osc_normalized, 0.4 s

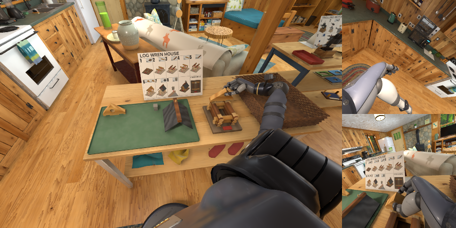R 408 -638 168, 46 67 -58, 87 -47 15, 11, tips 15 28 124, 15 63 125, 7 45 63, -10 43 56, -22 42 51. L 485 384 507, 89 -7 -45, 6 -96 28, 96, tips 15 12 123, 21 -106 124, 4 -106 125, -13 -107 122, -28 -104 102. Base. Head -36 48. Camera 134 -76 621, 53 -37 -76, -58 -81 -1

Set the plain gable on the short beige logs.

[0.008, -0.012, -0.069, 0.000, 0.000, 0.000, 1.00, 0.000, 0.000, 0.000, 0.000, 0.000, 0.000, 0.000, 0.000, 0.000, 0.000, 0.000, 0.000, 0.000, 0.000, 0.000, 0.000, 0.000, 0.000, 0.000, 0.000, 0.000, -1.00, 0.000, 0.000, 0.000, 0.000, 0.000, 0.000, 0.000, 0.000, 0.000, 0.000, 0.000, 0.000, 0.000, 0.000, 0.000, 0.000, 0.000, 0.000, 0.000, 0.000]
